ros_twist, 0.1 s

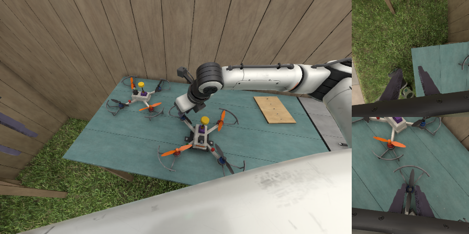R 462 -129 91, 36 11 -93, 34 -94 3, 25. L 380 380 199, 0 0 -100, 93 -37 0, 45. Base. Camera 142 -17 511, 58 -14 -80, -23 -97 0

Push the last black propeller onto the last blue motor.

right_twist: {linear: {x: -0.033, y: -0.106, z: 0.135}, angular: {x: -0.05, y: 0.19, z: -0.38}}
right_gripper: {position: 0.060}
left_twist: {linear: {x: 0.000, y: 0.000, z: 0.000}, angular: {x: 0.00, y: 0.00, z: 0.00}}
left_gripper: {position: 0.045}
cmd_vel: {linear: {x: 0.000, y: 0.000}, angular: {z: 0.00}}
